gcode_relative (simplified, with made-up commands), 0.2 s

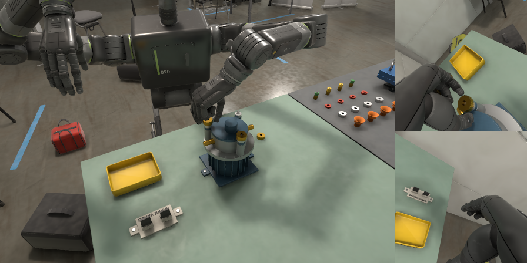R 435 -250 1130, 0 0 -100, 100 0 0, 96, tips 15 -12 123, 21 106 124, 4 106 125, -13 107 122, -28 104 102. L 481 53 980, 0 0 -100, -1 100 0, 19, tips 15 -23 125, 15 -71 125, 6 -43 73, -10 -40 65, -21 -39 59. Base. Camera 1037 -51 1417, -76 10 -65, 17 98 -5

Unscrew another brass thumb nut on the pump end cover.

T2 G91 G1 X-0.4 Y-0.1 Z-0.1 A-0.1 B0.0 C0.6 S10.2
T2 M100 (thumb) 1.2 -8.1 -0.1
T2 M100 (index) 0.1 6.0 0.1
